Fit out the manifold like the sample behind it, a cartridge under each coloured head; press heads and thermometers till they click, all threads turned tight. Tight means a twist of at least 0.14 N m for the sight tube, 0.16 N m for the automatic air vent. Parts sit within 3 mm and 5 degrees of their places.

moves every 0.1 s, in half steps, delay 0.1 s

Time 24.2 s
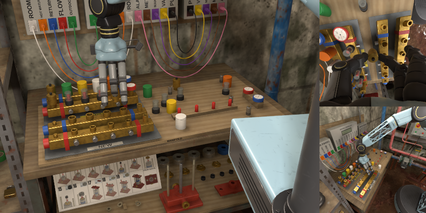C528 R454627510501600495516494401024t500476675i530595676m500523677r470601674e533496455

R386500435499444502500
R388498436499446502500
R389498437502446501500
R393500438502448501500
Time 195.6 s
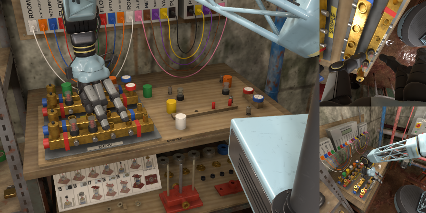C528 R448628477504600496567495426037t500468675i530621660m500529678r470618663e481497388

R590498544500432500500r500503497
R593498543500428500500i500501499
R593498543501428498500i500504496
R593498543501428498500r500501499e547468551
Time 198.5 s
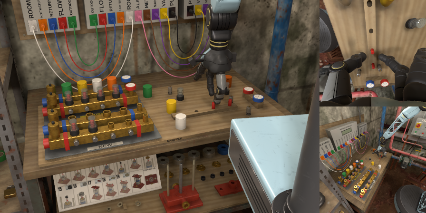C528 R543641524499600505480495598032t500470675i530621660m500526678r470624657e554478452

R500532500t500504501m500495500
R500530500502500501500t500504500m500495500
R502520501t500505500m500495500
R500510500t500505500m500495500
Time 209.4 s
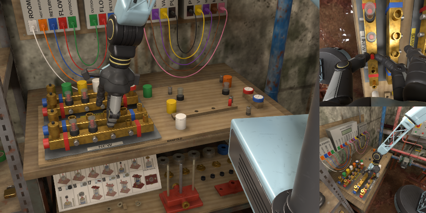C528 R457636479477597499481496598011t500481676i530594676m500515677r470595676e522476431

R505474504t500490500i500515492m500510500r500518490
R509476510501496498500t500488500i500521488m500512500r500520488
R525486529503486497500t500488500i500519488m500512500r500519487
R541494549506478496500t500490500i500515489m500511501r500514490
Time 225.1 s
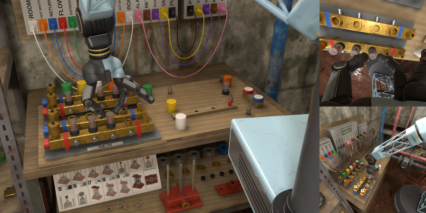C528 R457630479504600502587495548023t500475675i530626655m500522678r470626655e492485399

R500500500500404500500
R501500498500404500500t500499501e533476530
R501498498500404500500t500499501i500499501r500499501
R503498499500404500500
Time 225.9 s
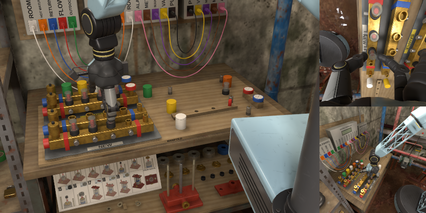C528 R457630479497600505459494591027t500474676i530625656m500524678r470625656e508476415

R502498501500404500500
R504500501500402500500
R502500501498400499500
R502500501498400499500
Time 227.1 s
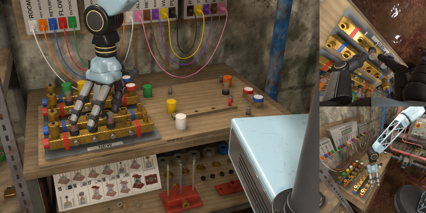C528 R457630479498600495459494409027t500474676i530625657m500524678r470625656e535481446

R500500500500404500500
R499502502500404500500
R498500499500404500500
R498504499500404500500
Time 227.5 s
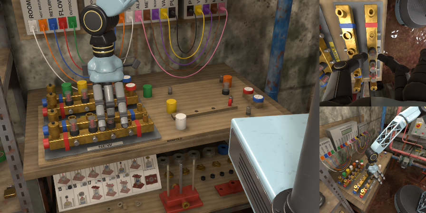C528 R457630479501600495531495405027t500474676i530625657m500524678r470625656e540487453

R500506500500404500500
R502510501500414500500
R500510500500432500500
R500508500500458500500
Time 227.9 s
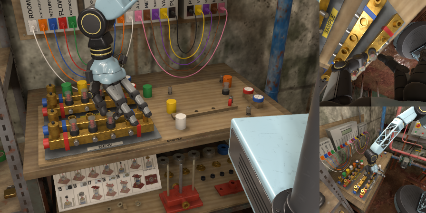C528 R457632479504600497584495446027t500474676i530625657m500524678r470625656e544493458

hold
hold
R501500498t500501500i500501499m500499501r500501499
R501500498500500500500t500505500m500487496
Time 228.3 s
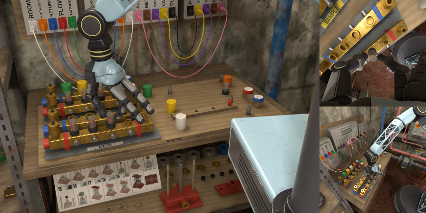C528 R457632479504600497590495457027t500474676i530625656m500524678r470625656e545494460

hold
Rm500487495
Rt500504500m500487495
Rt500507499
Rt500509499
Rt500510498
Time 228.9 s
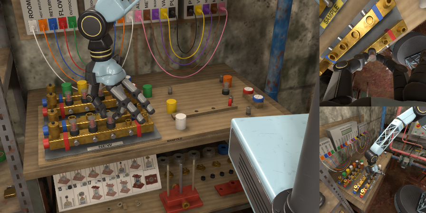C528 R457632479504600497590495457018t500477677i530626656m500518676r470626655e545494460

Rt500511497
Rt500512496
hold
hold
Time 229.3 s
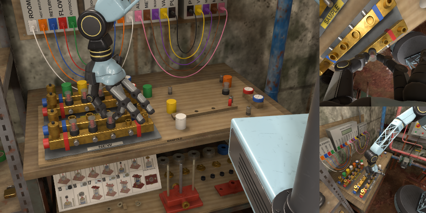C528 R457632479504600497590495457017t500479677i530626656m500519677r470626655e545494460

R500500500500524500500
R501500498500550500500
R501498498500572500500
R503500499500588500500
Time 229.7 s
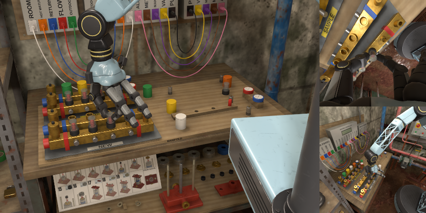C528 R457632479503600496577495436016t500480677i530626656m500519677r470626655e544493458

R501500498500596500500
R501498498500598500500
R501498496500598500500
R501500496500598500500
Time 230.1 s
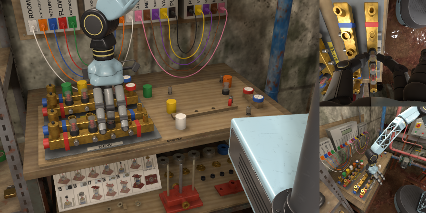C528 R457633479500600495514495401016t500480677i530626656m500519677r470626655e540488453

R501500496499598502500
R500498496499598502500
R500498496497598501500
R499500497498598499500
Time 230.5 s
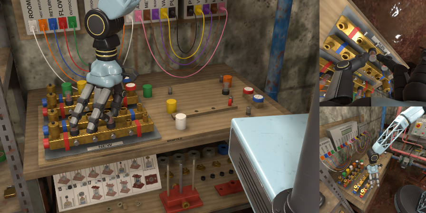C528 R457633479496600496442495419016t500479677i530626656m500519677r470626655e535482446

R499498497500596500500
R498498495500596500500
R497500497500598500500
R497500497500600500500e454486447
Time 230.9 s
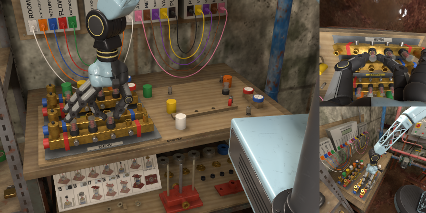C528 R457633479495600499402495480016t500479677i530626656m500519677r470626655e527478438

R497498497500600500500
R497498497500600500500
R496500499502598501500
R496498499502598501500
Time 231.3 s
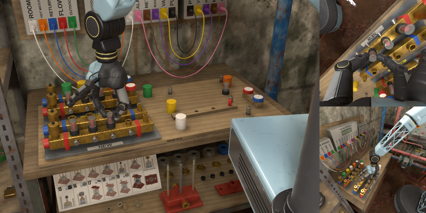C528 R457633479496600502416495554016t500479677i530626656m500519677r470626655e518476427

R496498499500598500500
R496500499500598500500
R496498499502596501500e450512446
R496498500502596501500
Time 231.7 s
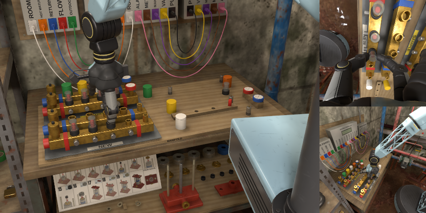C528 R457633479498600505475495597016t500480677i530626656m500519677r470626655e508477417

R496498500500598500500
R497498501500598500500
R497500501500598500500
R497498501500596500500
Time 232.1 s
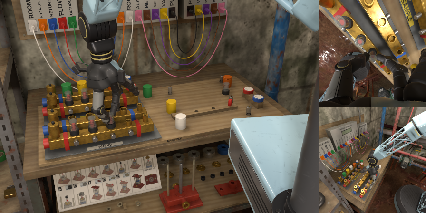C528 R457633479502600504548495588016t500480677i530626656m500520677r470626655e499481407

R499498502500596500500
R499500502501598498500e460532460
R499500502501598498500
R500498500500594500500
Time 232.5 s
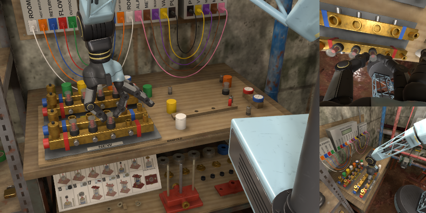C528 R457633479504600502591495540016t500480677i530626656m500520677r470626655e491487399

R502498501500592500500
R502498501500594500500
R503500499500594500500e475530477
R503500499500592500500e465544464
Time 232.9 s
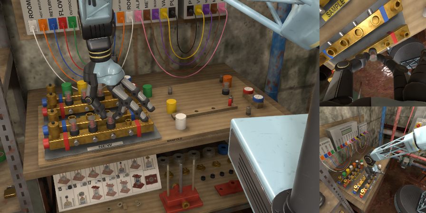C528 R457633479504600498592495461016t500480677i530626656m500520677r470626655e485493394

R503500497500592500500e449568443
R503498497500584500500e447580443
R501498498500566500500e466558461
R501500498500542500500
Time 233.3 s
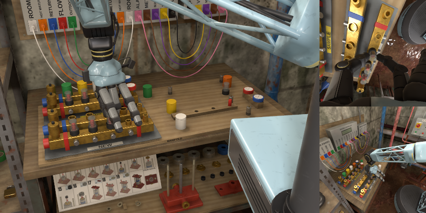C528 R457633479502600496549495413016t500480677i530626656m500520677r470626655e476506384

hold
hold
Rt500499499m500487495
R501498498m500494498
R501496498t500501500m500501500
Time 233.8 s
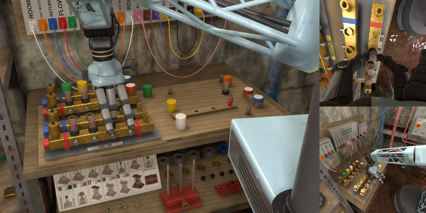C528 R457633479502600496537495407017t500479677i530626656m500519677r470626655e474509382

R500494500t500502500
R500492500500496500500t500501500m500502500
R503490499500476500500m500501500
R503488499500452500500t500499500m500502500
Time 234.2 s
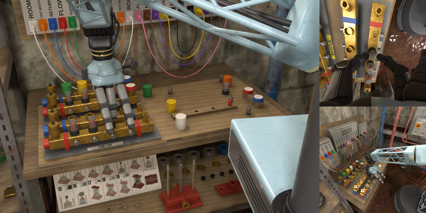C528 R457632479502600496538495408020t500477677i530626656m500521677r470626655e474509381

R502492501498432499500t500497499m500503500e509482506
R500498500498418499500e510482508
R498500499500410500500m500501500
R500498500502410501500t500498499
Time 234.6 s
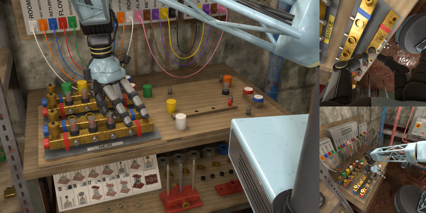C528 R457631479504600496571495430024t500475677i530626656m500523677r470626655e476504383

R503498499500410500500i500499501m500500501r500499501e514474508
R501500498501410498500
R498500499501410498500
R498498499500410500500
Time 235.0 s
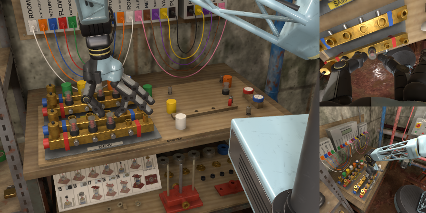C528 R457631479505600500600495500027t500473676i530625656m500524678r470625656e480498386

R503498499500410500500e523466518
R501498498500410500500
R501500498500410500500
R503500499500410500500
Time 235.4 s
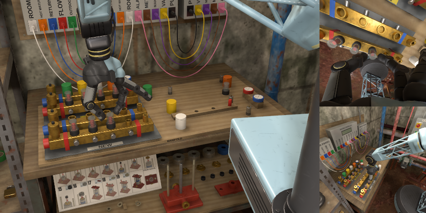C528 R457631479504600503582495557027t500473676i530625656m500524678r470625656e485491390

R501498498500410500500e532468528
R501498498500410500500
R501500498500410500500
R502500501499410502500
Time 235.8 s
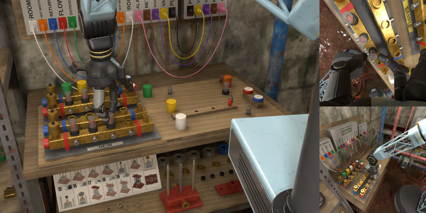C528 R457631478501600506517494598028t500473676i530625656m500524678r470625656e492484397

R503498499500408500500e539476541
R502498501500406500500
R501500498500406500500
R504498501500406500500
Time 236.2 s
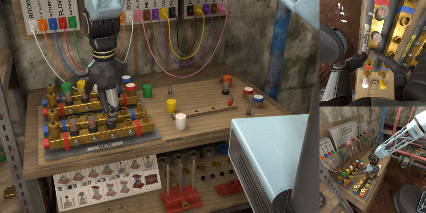C528 R457631478497600505449494586028t500473676i530625656m500524678r470625656e501478406

R504498501500406500500e542488547
R502500501498404499500
R502500501498402499500
R504500501500402500500
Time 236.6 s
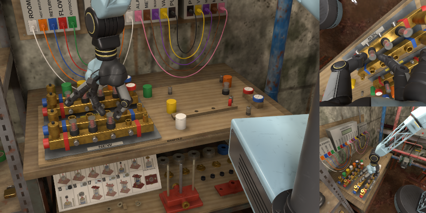C528 R457631478495600502405495530028t500473676i530625656m500524678r470625656e510476417

R502498501500402500500e538502545
R500498500500400500500
R499502502498398499500
R501506503498398499500e530516544
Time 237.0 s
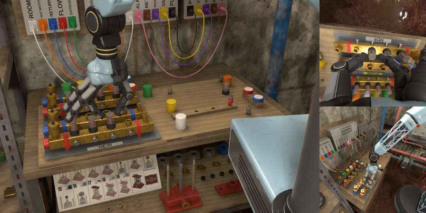C528 R457631478495600499407495464028t500473676i530625656m500524678r470625656e519476427

R501510503500404500500
R500510500500422500500
R502508501500446500500
R502504501499474502500
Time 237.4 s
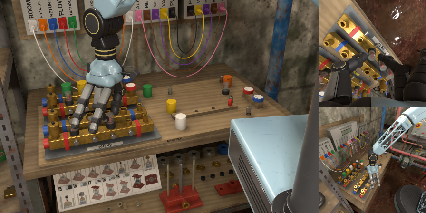C528 R457632478498600495462495408027t500473676i530625656m500524678r470625656e524479436

hold
hold
Rt500504500i500501499m500497500r500501499
Rt500506500m500487495
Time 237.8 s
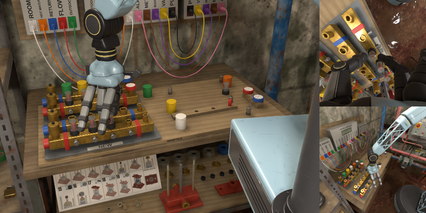C528 R457633479498600495473494404027t500473676i530625656m500524678r470625656e526480438

hold
Rm500487495
Rt500506500m500487495
Rt500508499
Rt500511499
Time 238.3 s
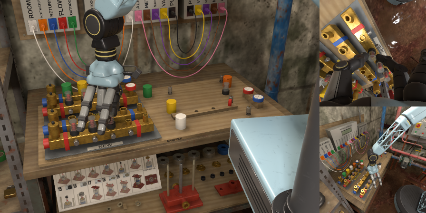C528 R457633478498600495472495404018t500477677i530626656m500518676r470626655e526480438

R500500500t500512498
Rt500513496
Rt500513495
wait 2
R499500497498522499500
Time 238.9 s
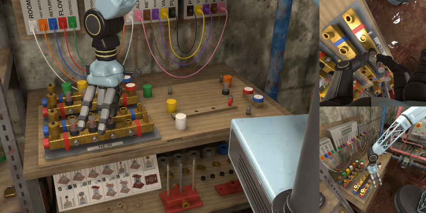C528 R457633479498600495472495404017t500480677i530626656m500520677r470626655e526480438

R499500497498550499500
R500500496500576500500
R500500496500596500500e465486458
R500500496500604500500
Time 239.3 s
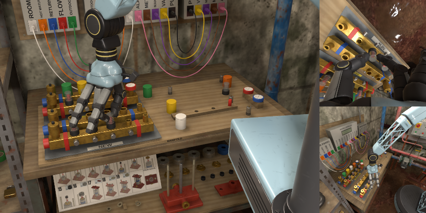C528 R457633479497600496442494419016t500480677i530626656m500520677r470626655e523479435

R499500497500602500500
R499500497500602500500
R497500497500602500500e458498449
R497500497500602500500
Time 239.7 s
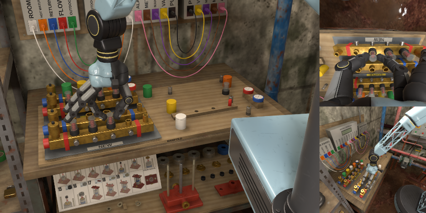C528 R457633479495600499402495483016t500480677i530626656m500520677r470626655e515477425

R497500497502600501500
R496500499502600501500e453506445
R496500499500600500500
R496500499500598500500
